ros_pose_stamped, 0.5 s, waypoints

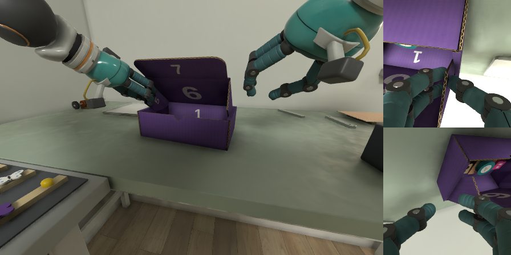R 494 -21 934, 64 40 -66, -25 92 31, 28, tips 0 -23 145, 12 22 146, -12 22 146. L 527 254 900, 79 -23 -56, 19 97 -13, 0, tips 0 8 145, 12 -7 146, -12 -7 147. Base. Head 17 21. Camera 186 27 962, 90 27 -35, 29 -96 0
right_pose: {position: {x: 0.4942, y: -0.0212, z: 0.9340}, orientation: {x: -0.062, y: 0.909, z: 0.195, w: 0.363}}
right_gripper: {position: 0.0280}
right_thumb: {thumb_x: 0.0000, thumb_y: -0.0233, thumb_z: 0.1453}
right_index: {index_x: 0.0115, index_y: 0.0217, index_z: 0.1461}
right_middle: {middle_x: -0.0115, middle_y: 0.0220, middle_z: 0.1465}
left_pose: {position: {x: 0.5271, y: 0.2545, z: 0.9003}, orientation: {x: 0.055, y: 0.882, z: -0.104, w: 0.455}}
left_gripper: {position: 0.0000}
left_thumb: {thumb_x: 0.0000, thumb_y: 0.0081, thumb_z: 0.1452}
left_index: {index_x: 0.0115, index_y: -0.0068, index_z: 0.1461}
left_middle: {middle_x: -0.0115, middle_y: -0.0071, middle_z: 0.1467}
base: {forward: 0.0000, left: 0.0000, turn_left: 0.000}
head: {pan: 0.298, tilt: 0.358}

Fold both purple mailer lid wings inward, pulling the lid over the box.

right_pose: {position: {x: 0.5304, y: -0.0229, z: 0.9456}, orientation: {x: -0.113, y: 0.909, z: 0.278, w: 0.289}}
right_gripper: {position: 0.0833}
right_thumb: {thumb_x: 0.0000, thumb_y: -0.0514, thumb_z: 0.1455}
right_index: {index_x: 0.0115, index_y: 0.0498, index_z: 0.1462}
right_middle: {middle_x: -0.0115, middle_y: 0.0500, middle_z: 0.1466}
left_pose: {position: {x: 0.5271, y: 0.2544, z: 0.8993}, orientation: {x: 0.054, y: 0.884, z: -0.105, w: 0.452}}
left_thumb: {thumb_x: 0.0000, thumb_y: -0.0037, thumb_z: 0.1399}
left_index: {index_x: 0.0115, index_y: 0.0011, index_z: 0.1419}
left_middle: {middle_x: -0.0115, middle_y: 0.0047, middle_z: 0.1417}
base: {forward: -0.0001, left: -0.0001, turn_left: 0.000}
